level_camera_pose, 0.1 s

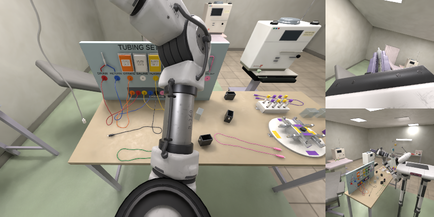R -270 -195 349, -26 -27 93, 87 -48 11, 10. Base. Head 0 45. Camera 628, 0 71 71, 100 0 0
R432451337474473593587452511010 B500500500 E500500

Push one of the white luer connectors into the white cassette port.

R427453337474473593588453511000 E501500
